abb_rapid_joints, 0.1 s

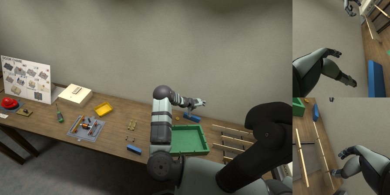R joints 133 53 24 93 20 -17 -74, 557 -334 153, 0 0 -100, 86 51 0, 45, tips 12 10 104, 20 68 105, 5 69 105, -8 34 55. L joints 118 13 21 89 -23 7 -67, 620 26 152, 38 -21 -90, -46 80 -38, 81, tips 12 10 103, 20 -89 104, 5 -90 105, -8 -34 55. Torso joints 781. Base. Camera -158 238 972, 67 14 -72, 26 -97 5
T_ROB_R: MoveAbsJ [133.3,52.6,24.0,93.0,20.1,-17.4,-74.5], vmax, fine, tool0;
T_ROB_R: g_MoveTo 45.1;
T_ROB_R: Set_thumb [12.3,10.3,104.4];
T_ROB_R: Set_index [20.0,67.6,105.5];
T_ROB_R: Set_middle [5.3,68.5,105.1];
T_ROB_R: Set_ring [-8.2,34.3,55.3];
T_ROB_L: MoveAbsJ [118.2,13.0,21.4,89.4,-23.1,7.1,-66.5], vmax, fine, tool0;
T_ROB_L: g_MoveTo 80.6;
T_ROB_L: Set_thumb [12.2,10.2,103.3];
T_ROB_L: Set_index [19.6,-89.3,104.0];
T_ROB_L: Set_middle [5.5,-89.8,104.8];
T_ROB_L: Set_ring [-8.2,-33.5,55.3];
Set_torso [781.1];
Set_base [0.0,0.0,0.0];

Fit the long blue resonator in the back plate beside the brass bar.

T_ROB_R: MoveAbsJ [133.3,52.7,23.9,93.0,20.1,-17.4,-74.5], vmax, fine, tool0;
T_ROB_R: g_MoveTo 45.5;
T_ROB_R: Set_thumb [12.5,10.4,104.5];
T_ROB_R: Set_middle [5.3,67.7,105.6];
T_ROB_R: Set_ring [-8.2,34.3,55.4];
T_ROB_L: MoveAbsJ [119.9,10.2,22.6,91.9,-15.0,12.7,-60.3], vmax, fine, tool0;
T_ROB_L: g_MoveTo 74.9;
T_ROB_L: Set_thumb [12.2,4.2,104.3];
T_ROB_L: Set_index [19.6,-78.3,105.0];
T_ROB_L: Set_middle [5.5,-81.8,104.8];
T_ROB_L: Set_ring [-8.2,-33.5,55.4];
Set_base [-0.1,0.1,0.0];
